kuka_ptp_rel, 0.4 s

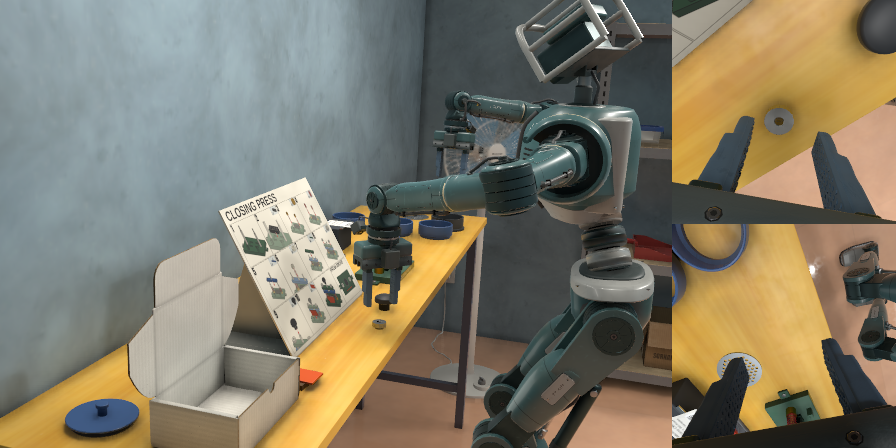R joints 114 79 -103 115 -75 92 -44, 377 -341 218, 2 14 -99, -99 17 1, 60. L joints 81 80 -96 114 -97 77 -13, 375 377 61, 1 -1 -100, -75 -66 0, 48. Torso joints 378. Base. Camera 3 1763 544, 32 -92 -22, -94 -33 3

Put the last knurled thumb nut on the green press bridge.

R: PTP_REL {A1 0.03, A2 0.00, A3 0.02, A4 0.07, A5 0.01, A6 0.03, A7 0.07}
L: PTP_REL {A1 -0.48, A2 1.06, A3 -0.10, A4 0.00, A5 -0.48, A6 -0.89, A7 1.16}
